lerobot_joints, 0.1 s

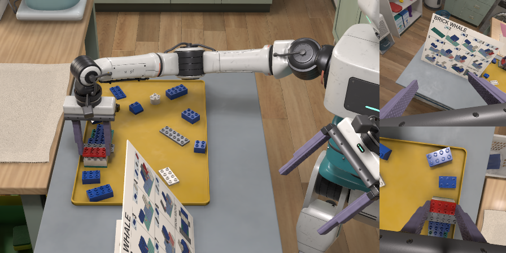R joints 48 72 -22 54 -117 105 -57, 388 -689 58, -1 0 -100, 47 -88 0, 63. L joints 108 21 -75 86 96 -73 43, 541 -53 323, 38 -53 -76, -51 -81 30, 128. Torso joints 342. Base. Camera 1401 172 1185, -68 -38 -62, -49 87 1
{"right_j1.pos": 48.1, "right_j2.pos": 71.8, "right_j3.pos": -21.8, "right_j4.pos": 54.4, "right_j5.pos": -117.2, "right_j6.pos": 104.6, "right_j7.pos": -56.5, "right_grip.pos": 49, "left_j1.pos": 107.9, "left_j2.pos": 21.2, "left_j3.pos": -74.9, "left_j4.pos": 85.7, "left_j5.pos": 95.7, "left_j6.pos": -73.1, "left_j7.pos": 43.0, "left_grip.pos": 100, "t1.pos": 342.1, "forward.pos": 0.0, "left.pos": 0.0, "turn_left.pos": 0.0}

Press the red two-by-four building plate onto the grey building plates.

{"right_j1.pos": 47.1, "right_j2.pos": 72.0, "right_j3.pos": -21.5, "right_j4.pos": 54.7, "right_j5.pos": -116.5, "right_j6.pos": 104.1, "right_j7.pos": -56.3, "right_grip.pos": 41, "left_j1.pos": 107.9, "left_j2.pos": 21.2, "left_j3.pos": -74.9, "left_j4.pos": 85.7, "left_j5.pos": 95.7, "left_j6.pos": -73.1, "left_j7.pos": 43.0, "left_grip.pos": 100, "t1.pos": 342.1, "forward.pos": 0.0, "left.pos": 0.0, "turn_left.pos": 0.0}
